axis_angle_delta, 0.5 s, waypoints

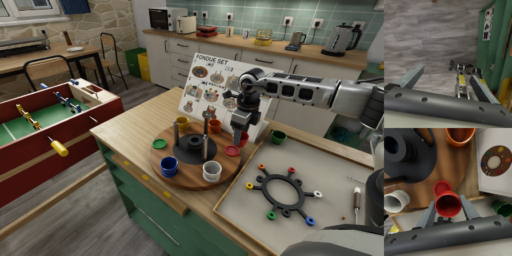R 417 -466 95, 0 0 -100, 31 -95 0, 55. L 330 330 286, 0 0 -100, 0 -100 0, 110. Base. Head -34 37. Camera 112 -49 506, 66 -45 -61, -56 -83 0

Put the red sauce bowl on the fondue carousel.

right position: 1.1 1.8 -2.3; rotation: 0.50 -0.86 -0.12 0.2; gripper: 4.5
left position: 0.0 0.0 0.0
base: 0.0 0.0 0.0
